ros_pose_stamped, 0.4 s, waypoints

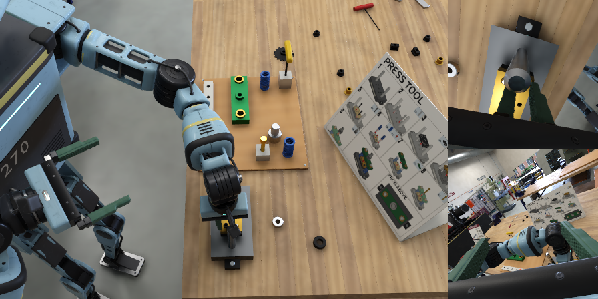R 410 -86 455, 55 83 -9, 77 -55 -33, 110. L 563 64 65, 1 0 -100, -90 -44 -1, 20. Base. Camera 771 -382 1102, -24 52 -82, 93 38 -3
right_pose: {position: {x: 0.4099, y: -0.0861, z: 0.4547}, orientation: {x: -0.701, y: -0.235, z: -0.533, w: 0.411}}
right_gripper: {position: 0.1100}
left_pose: {position: {x: 0.5626, y: 0.0641, z: 0.0651}, orientation: {x: -0.848, y: 0.530, z: -0.005, w: 0.005}}
left_gripper: {position: 0.0197}
base: {forward: 0.0000, left: 0.0000, turn_left: 0.000}

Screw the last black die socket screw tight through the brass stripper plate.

right_pose: {position: {x: 0.4095, y: -0.0865, z: 0.4549}, orientation: {x: -0.702, y: -0.234, z: -0.533, w: 0.411}}
left_pose: {position: {x: 0.5633, y: 0.0640, z: 0.0656}, orientation: {x: -0.857, y: 0.515, z: -0.003, w: 0.005}}
left_gripper: {position: 0.0000}
base: {forward: 0.0001, left: -0.0003, turn_left: 0.000}
